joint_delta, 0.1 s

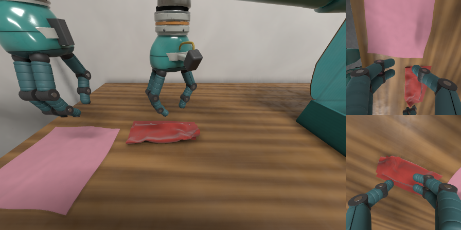R joints 80 27 -62 89 75 -97 -43, 448 0 908, 1 0 -100, -47 88 -1, 37, tips 0 -28 145, 12 26 146, -12 26 146. L joints 75 64 -62 116 -92 91 68, 402 195 941, -1 0 -100, 100 0 -1, 32, tips 0 25 145, 12 -24 146, -12 -24 146. Torso joints 483. Base. Head 0 35. Camera 196 0 1055, 82 0 -57, 0 -100 0

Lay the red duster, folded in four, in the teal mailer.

R494481500474485504575501t500500500i500500500m500500500 L490520503507496492486500t500500500i500500500m500499500 B500500500
